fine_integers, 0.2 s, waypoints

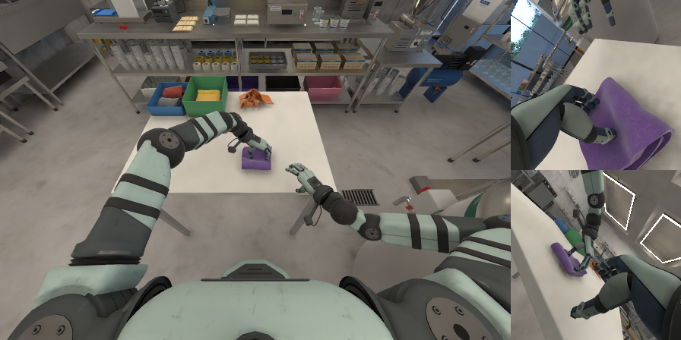R 442 -140 873, 51 31 -80, 70 40 60, 74, tips 12 -4 105, 18 82 105, 3 82 105, -10 83 103. L 586 -16 824, -1 0 -100, 5 100 0, 52, tips 13 -7 105, 18 -72 105, 3 -72 105, -11 -72 102. Base. Head 0 56. Camera 125 -2 1409, 56 0 -83, 0 -100 0
44168,-13973,87300,13593,23592,7894,7391,1245,-411,10452,1774,8246,10526,323,8233,10486,-1037,8273,10264,58607,-1624,82398,-819,-31351,68,5169,1291,-730,10465,1787,-7156,10530,340,-7163,10513,-1076,-7202,10235,0,0,0,0,9764

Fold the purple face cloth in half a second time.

44217,-13969,87273,13595,23598,7893,7340,1257,-433,10453,1766,8209,10521,330,8193,10481,-1031,8227,10255,58632,-1623,82570,-708,-31334,-76,5271,1247,-784,10465,1786,-7115,10530,341,-7109,10524,-1073,-7170,10235,15,3,-1,0,9757
